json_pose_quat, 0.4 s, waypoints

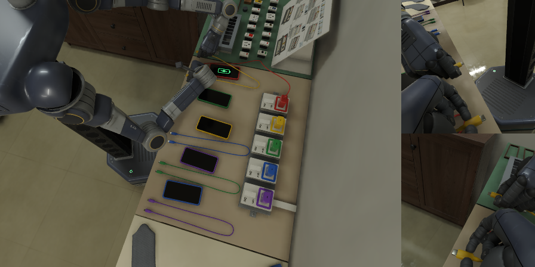R 400 90 40, -41 15 -90, 34 94 0, 2, tips 18 35 106, 18 57 108, 7 46 62, -10 43 55, -22 42 51. L 467 204 53, -38 20 -90, 45 89 0, 2, tips 19 -33 107, 19 -55 109, 7 -46 62, -10 -43 56, -22 -42 51. Base. Camera 395 -549 920, 2 36 -93, 99 -15 -4
{"right": {"position": [0.400, 0.090, 0.040], "rotation": [0.222, -0.170, -0.959, -0.039], "gripper": 0.002, "thumb": [0.018, 0.035, 0.106], "index": [0.018, 0.057, 0.108], "middle": [0.007, 0.046, 0.062], "ring": [-0.010, 0.043, 0.055], "little": [-0.022, 0.042, 0.051]}, "left": {"position": [0.467, 0.204, 0.053], "rotation": [0.214, -0.225, -0.949, -0.052], "gripper": 0.002, "thumb": [0.019, -0.033, 0.107], "index": [0.019, -0.055, 0.109], "middle": [0.007, -0.046, 0.062], "ring": [-0.010, -0.043, 0.056], "little": [-0.022, -0.042, 0.051]}, "base": [0.000, 0.000, 0.000]}

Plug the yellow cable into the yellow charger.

{"right": {"position": [0.403, 0.085, 0.050], "rotation": [0.204, -0.175, -0.963, -0.038], "gripper": 0.000, "thumb": [0.018, 0.045, 0.100], "index": [0.020, 0.047, 0.101], "ring": [-0.010, 0.044, 0.055]}, "left": {"position": [0.468, 0.207, 0.062], "rotation": [0.214, -0.206, -0.954, -0.041], "gripper": 0.000, "thumb": [0.019, -0.043, 0.101], "index": [0.021, -0.042, 0.100], "little": [-0.022, -0.042, 0.050]}}
